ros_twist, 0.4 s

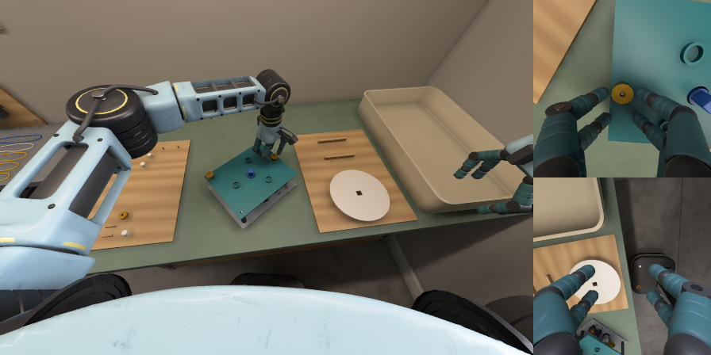R 315 -422 1038, 0 -1 -100, -100 -1 0, 63, tips 19 -40 131, 19 40 131, -19 40 131, -19 -40 131. L 521 7 896, 0 1 -100, -76 65 0, 31, tips 18 24 131, 19 -24 131, -19 -21 131, -19 21 131. Base. Camera 124 1 1349, 55 3 -84, 4 -100 0

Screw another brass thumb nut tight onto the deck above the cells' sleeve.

right_twist: {linear: {x: 0.000, y: 0.000, z: 0.000}, angular: {x: 0.00, y: 0.00, z: 0.00}}
right_gripper: {position: 0.064}
right_thumb: {thumb_x: 0.000, thumb_y: 0.000, thumb_z: 0.000}
right_index: {index_x: 0.000, index_y: 0.000, index_z: 0.000}
right_middle: {middle_x: 0.000, middle_y: 0.000, middle_z: 0.000}
right_ring: {ring_x: 0.000, ring_y: 0.000, ring_z: 0.000}
left_twist: {linear: {x: -0.037, y: 0.008, z: 0.001}, angular: {x: -0.02, y: 0.00, z: 2.15}}
left_gripper: {position: 0.030}
left_thumb: {thumb_x: 0.000, thumb_y: 0.000, thumb_z: 0.000}
left_index: {index_x: 0.000, index_y: 0.000, index_z: 0.000}
left_middle: {middle_x: 0.000, middle_y: -0.003, middle_z: 0.000}
left_ring: {ring_x: 0.000, ring_y: 0.000, ring_z: 0.000}
cmd_vel: {linear: {x: 0.000, y: 0.000}, angular: {z: 0.000}}
